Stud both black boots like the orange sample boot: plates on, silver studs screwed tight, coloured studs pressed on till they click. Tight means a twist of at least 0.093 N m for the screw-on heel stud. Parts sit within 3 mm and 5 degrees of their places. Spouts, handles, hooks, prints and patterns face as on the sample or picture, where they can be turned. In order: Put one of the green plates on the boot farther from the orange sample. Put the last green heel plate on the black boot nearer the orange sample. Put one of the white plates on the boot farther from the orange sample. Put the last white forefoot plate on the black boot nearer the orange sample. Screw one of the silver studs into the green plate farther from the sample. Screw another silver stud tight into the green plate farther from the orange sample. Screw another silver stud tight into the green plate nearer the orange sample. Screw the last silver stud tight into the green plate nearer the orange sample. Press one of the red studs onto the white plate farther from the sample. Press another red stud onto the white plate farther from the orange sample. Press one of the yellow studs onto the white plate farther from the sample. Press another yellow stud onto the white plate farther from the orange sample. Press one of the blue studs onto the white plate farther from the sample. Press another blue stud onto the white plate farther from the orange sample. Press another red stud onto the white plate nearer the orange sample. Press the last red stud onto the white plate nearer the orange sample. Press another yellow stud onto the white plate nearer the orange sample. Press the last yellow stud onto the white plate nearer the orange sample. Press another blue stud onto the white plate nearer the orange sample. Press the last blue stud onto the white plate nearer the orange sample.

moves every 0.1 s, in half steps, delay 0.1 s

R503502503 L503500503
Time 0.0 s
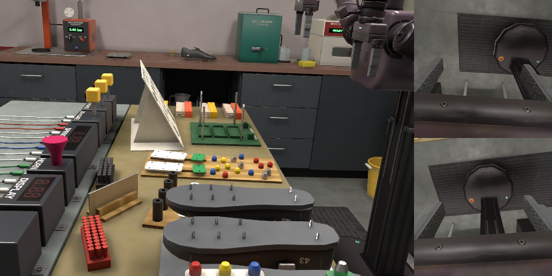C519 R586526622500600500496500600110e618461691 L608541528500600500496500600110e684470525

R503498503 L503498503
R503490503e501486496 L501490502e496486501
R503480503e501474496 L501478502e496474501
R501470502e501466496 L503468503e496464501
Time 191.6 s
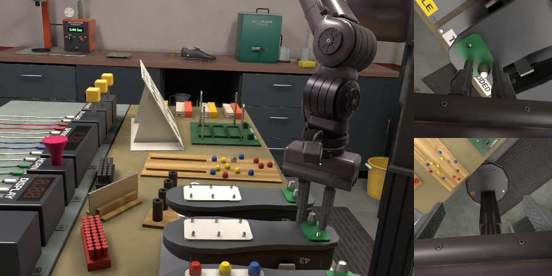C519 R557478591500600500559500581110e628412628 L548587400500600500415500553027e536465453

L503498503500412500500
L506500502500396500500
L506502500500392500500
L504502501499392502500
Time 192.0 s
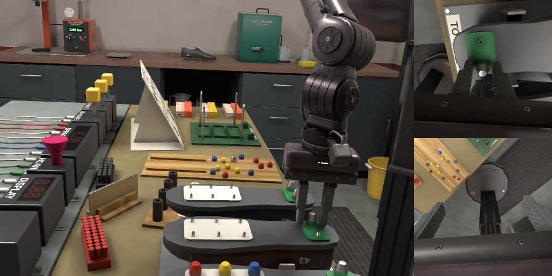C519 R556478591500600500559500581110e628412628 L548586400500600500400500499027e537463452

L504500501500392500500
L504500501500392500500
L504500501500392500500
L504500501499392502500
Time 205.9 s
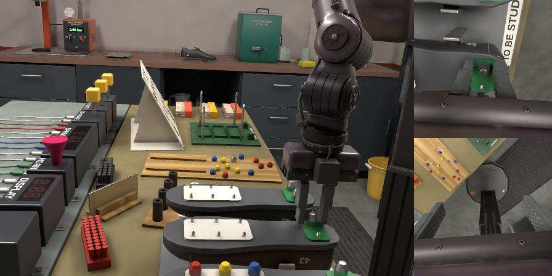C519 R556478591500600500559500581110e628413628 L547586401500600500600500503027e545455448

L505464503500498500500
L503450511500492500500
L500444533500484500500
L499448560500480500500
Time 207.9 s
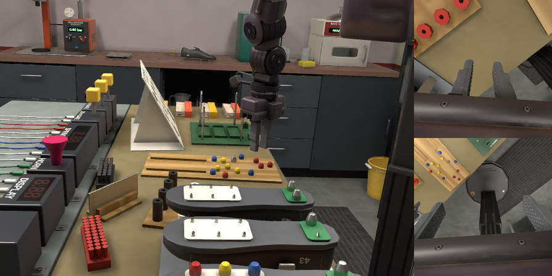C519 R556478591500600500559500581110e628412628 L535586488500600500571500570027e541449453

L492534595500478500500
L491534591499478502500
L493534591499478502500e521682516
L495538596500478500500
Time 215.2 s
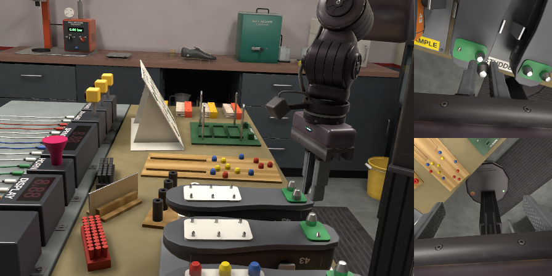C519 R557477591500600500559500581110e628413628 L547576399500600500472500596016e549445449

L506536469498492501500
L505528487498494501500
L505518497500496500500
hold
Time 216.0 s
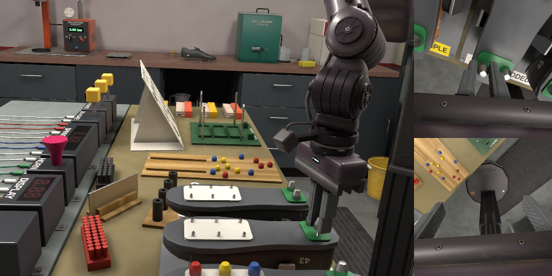C519 R557478591500600500559500581110e628413628 L548583391500600500466500594016e549456444

L504506501
L506508502
L506510500
L504510499
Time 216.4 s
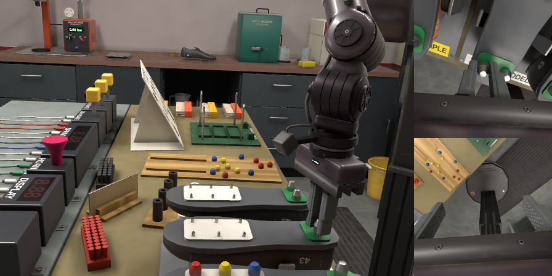C519 R556478591500600500559500581110e628413628 L548584391500600500466500594016e549457444

L504510499
L504510501
L506508502
hold
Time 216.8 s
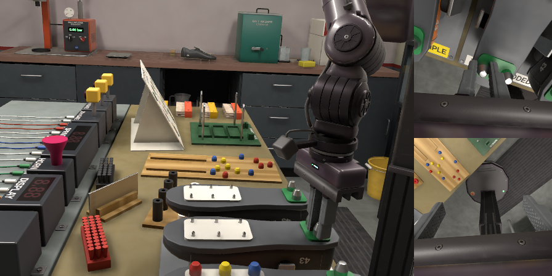C519 R557478591500600500559500581110e628413628 L548586391500600500466500594016e549459444

hold
hold
L504508501500548500500
L504508501500594500500
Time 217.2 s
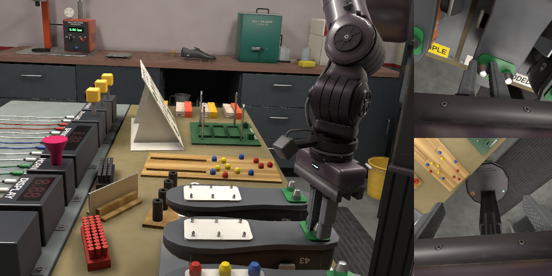C519 R557478591500600500559500581110e628413628 L548586391500600500470500596016e549459443

L506508502500608500500
L506508502498610499500
L506508502498610499500
L506508502500610500500
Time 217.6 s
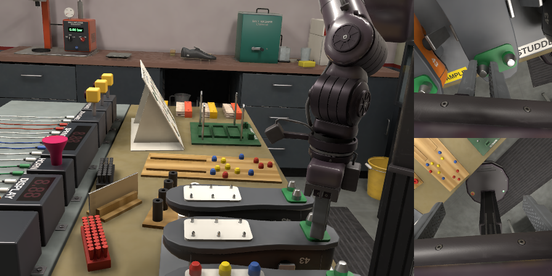C519 R556478591500600500559500581110e628413628 L548586391500600500550500587016e547461445

L506508502500608500500
L506508502500610500500
L506508500500610500500
L506508500500610500500
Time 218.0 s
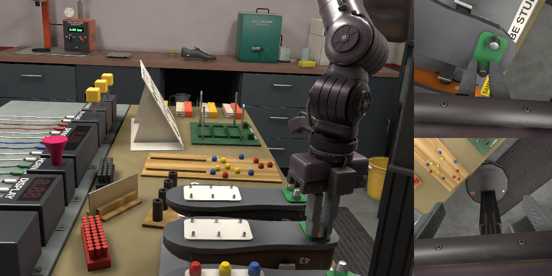C519 R557478591500600500559500581110e628413628 L548586391500600500598500522016e545462446

L506508500500610500500
L504508499500610500500
L504508499500610500500
L504508499500610500500
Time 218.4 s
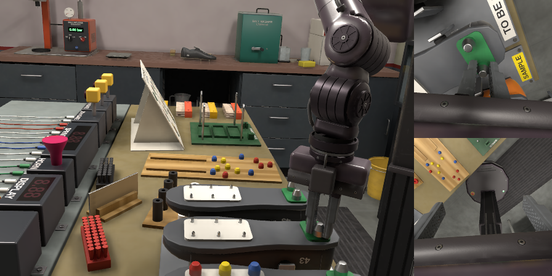C519 R557478591500600500559500581110e628413628 L548586391500600500582500442016e543464446

L504508499500610500500
L504508499500610500500
L504508499500610500500
L502508499499610502500
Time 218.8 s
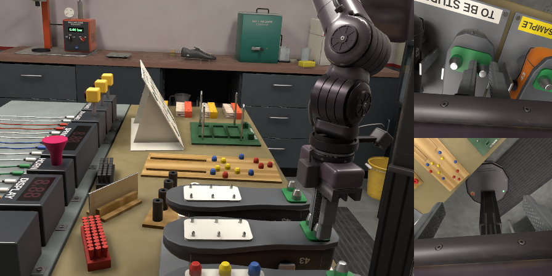C519 R557478591500600500559500581110e628412628 L548586391500600500512500401016e542466447

L502508499499610502500
L502508501500610500500
L502508501498610499500
L502508501500610500500
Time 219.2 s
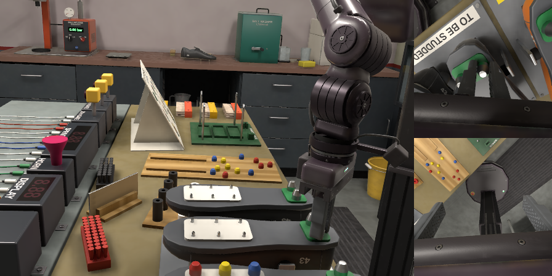C519 R557478591500600500559500581110e628413628 L548586391500600500434500425016e541467448

L502508501500610500500
L502508501500610500500
L502508501500610500500
L504508501500608500500
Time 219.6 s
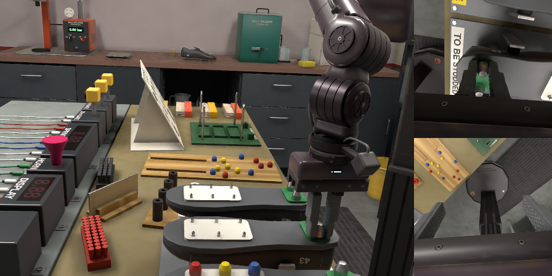C519 R557478591500600500559500581110e628413628 L548586391500600500400500498016e540468448

L503508503500596500500
L503508503500576500511
L504508501500544500500
hold
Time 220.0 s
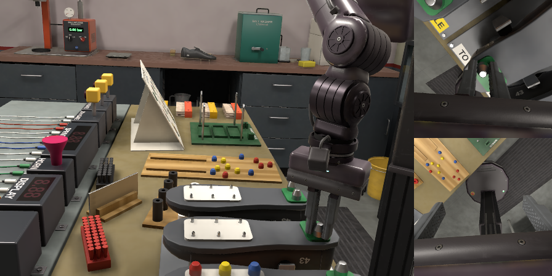C519 R557478591500600500559500581110e628413628 L548586391500600500419500558016e540469449

hold
hold
L503500503
L503498503500494500500
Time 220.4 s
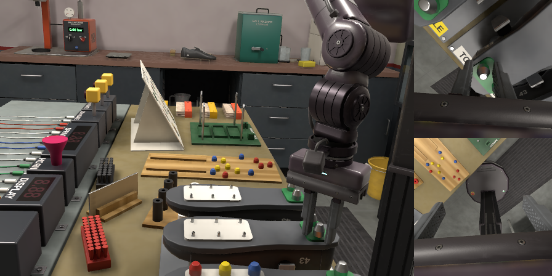C519 R556477591500600500559500581110e628413628 L548587391500600500420500561027e540469449

L505498503500456500500
L506500502500416500500
L504502501500400500500
L504500501500398500500
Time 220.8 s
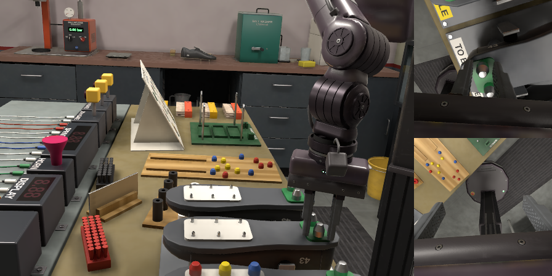C519 R557478591500600500559500581110e628413628 L548587391500600500402500521027e540468449

L504500501501398502500
L506500502499396502500
L506500502500396500500
L504500501500396500500
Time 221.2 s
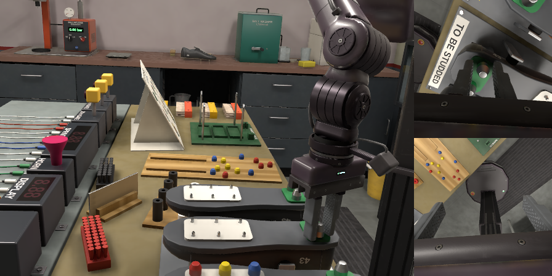C519 R556477591500600500559500581110e628413628 L548587391500600500417500445027e541467448

L504500501500396500500
L504500501500396500500
L504502501500396500500
L504502501499396502500
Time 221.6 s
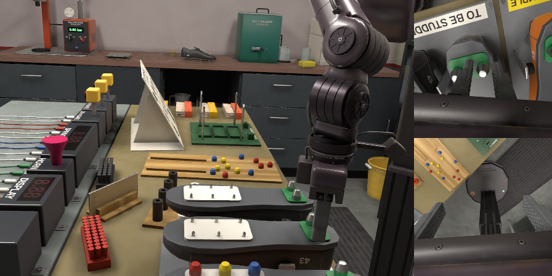C519 R557478591500600500559500581110e628413628 L548586391500600500482500402027e542466448

L504502501499398502500
L506500502500396500500
L504500501500396500500
L504500501500396500500
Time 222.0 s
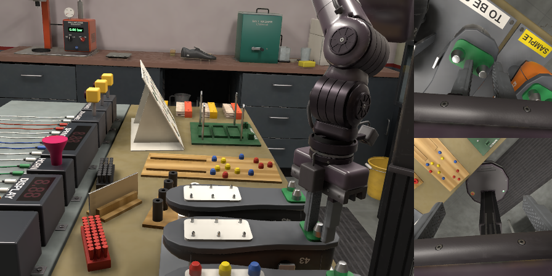C519 R557478591500600500559500581110e628413628 L548586391500600500558500419027e543465447

L504502501500396500500
L504502501500396500500
L504500501499398502500
L504500499499398502500
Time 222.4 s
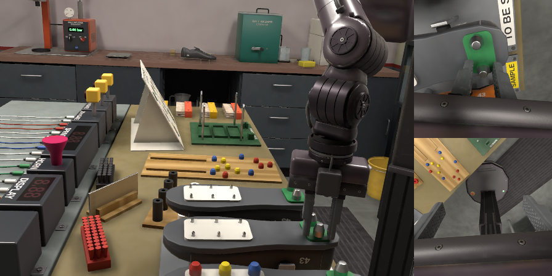C519 R556478591500600500559500581110e628413628 L548586391500600500599500486027e544463446

L506502500500396500500
L504502501502396501500
L504502501502396501500
L504500499500396500500
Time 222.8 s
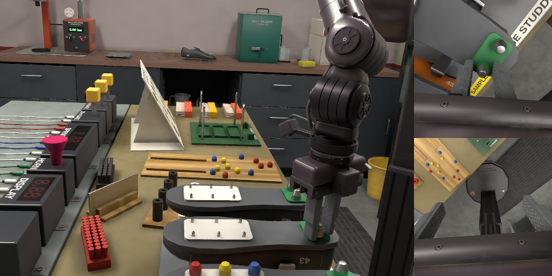C519 R557478591500600500559500581110e628413628 L548587391500600500579500561027e545462445

L504500501500398500500
L504500501500398500500e503504497
L504502501500396500500
L504502501500396500500
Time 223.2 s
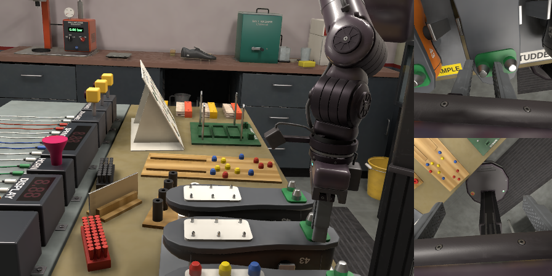C519 R557478591500600500559500581110e628413628 L548586391500600500511500599027e547460444

L504502501500396500500
L506502500500404500500
L504500501500440500500
L504500501
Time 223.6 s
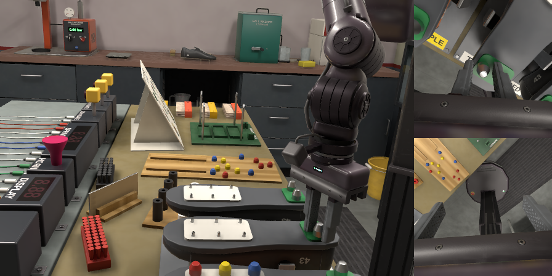C519 R557478591500600500559500581110e628413628 L548587391500600500441500581027e550459443

hold
L504502501500502500473
hold
hold
hold
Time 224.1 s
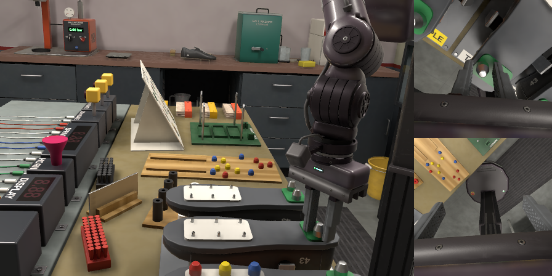C519 R556478591500600500559500581110e628413628 L548586391500600500439500579027e550458443

hold
hold
hold
hold
L504502501501546502500
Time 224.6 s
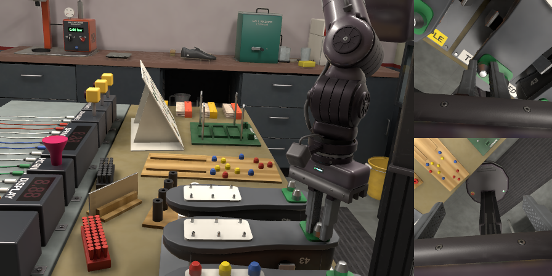C519 R557478591500600500559500581110e628413628 L548586391500600500439501579017e550458443

L504502501502592501500
L504502501500606500500
L504502501500608500500
L504502501500610500500
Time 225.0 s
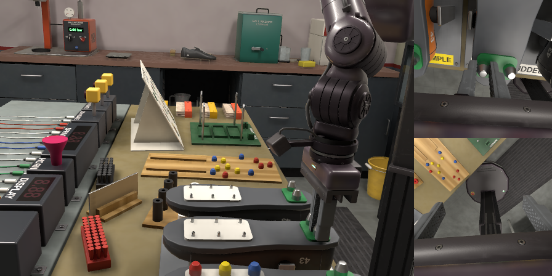C519 R557478591500600500559500581110e628413628 L548587391500600500500500600017e548460444

L504502501500608500500
L504502501500608500500
L504502501500608500500
L504502501500608500500
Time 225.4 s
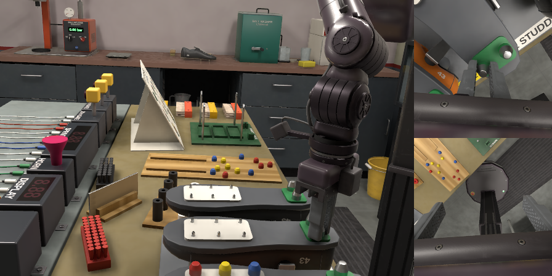C519 R557478591500600500559500581110e628413628 L548587391500600500575500567017e546462445

L504502501500610500500
L504502501500610500500
L504502501500608500500
L504502501500608500500
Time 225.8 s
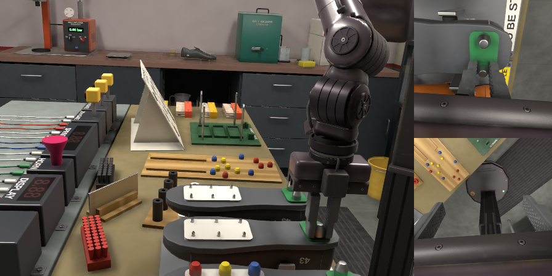C519 R557478591500600500559500581110e628413628 L548587391500600500599500489017e544464446

L504502501500608500500
L504502501500608500500
L504502501500608500500
L504502501500608500500
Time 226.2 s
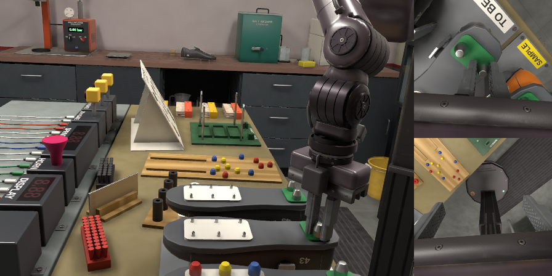C519 R557478591500600500559500581110e628413628 L548587391500600500559500419017e543465447

L504502501500610500500
L504502501500610500500
L504502501500608500500
L504502501500608500500
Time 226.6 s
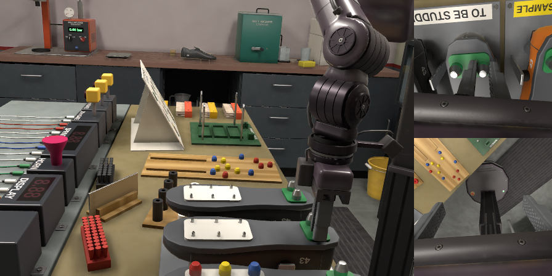C519 R557478591500600500559500581110e628413628 L548587391500600500479500402017e542466447

L504502501500610500500
L504502501500608500500
L504502501500608500500
L504502501500608500500
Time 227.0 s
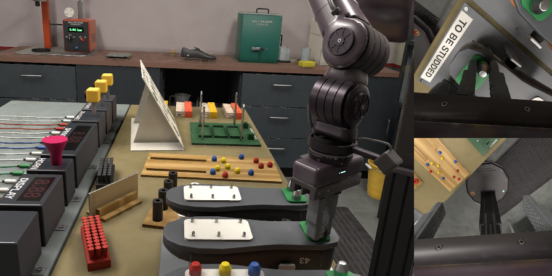C519 R557478591500600500559500581110e628412628 L548587391500600500414500450017e541467448

L504502501500610500500
L504502501500610500500
L504502501500604500500
L504502501500580500500
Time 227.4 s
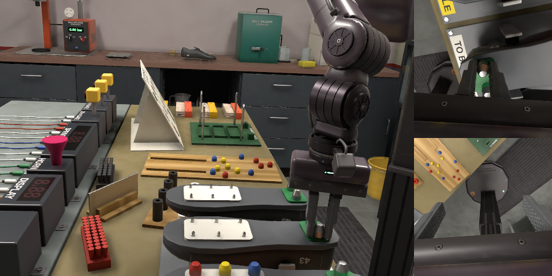C519 R557478591500600500559500581110e628412628 L548587391500600500405500530017e540468449

L504502501500554500510
L504502501500528500500
hold
hold
